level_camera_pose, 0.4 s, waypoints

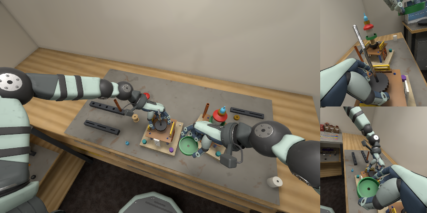R 56 433 148, -49 84 -24, -44 0 90, 33, tips 13 8 105, 13 72 106, 5 37 54, -8 35 48. L -36 551 276, 17 85 -50, -96 4 -27, 36, tips 13 -6 104, 13 -72 105, 6 -37 61, -8 -34 55. Base. Camera 675, -6 83 55, 100 7 0
R514608287451584476456500590033t500500500i500500500m500500500r500500500 L491638319517585450404504473036t500500500i500500500m500500500r500500500 B500500500

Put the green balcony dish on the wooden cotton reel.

R514608287451584476456501590019t501507500i500493500 L491633320517585450404504473037t500501500i500499500
